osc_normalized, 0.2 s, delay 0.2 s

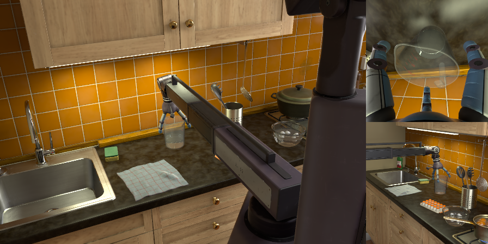R 669 -742 128, -1 -25 -97, 100 -2 0, 142, tips 0 -86 145, 74 42 145, -74 42 145. Camera -28 785 900, 35 -84 -42, -93 -37 -4

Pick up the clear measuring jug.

[0.000, 0.000, 0.000, 0.000, 0.000, 0.000, -0.97, 0.000, 0.011, 0.006, -0.022, -0.012, 0.001, 0.022, -0.012, 0.001]
